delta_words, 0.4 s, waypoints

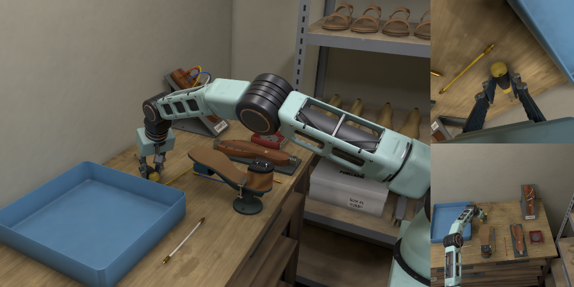R -197 629 1060, -20 90 39, -88 1 -47, 32. Base. Camera 657, 0 45 89, 100 0 0

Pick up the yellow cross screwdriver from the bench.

R right 5 up 37 near 3 ccw 1 tipright 2 close 5
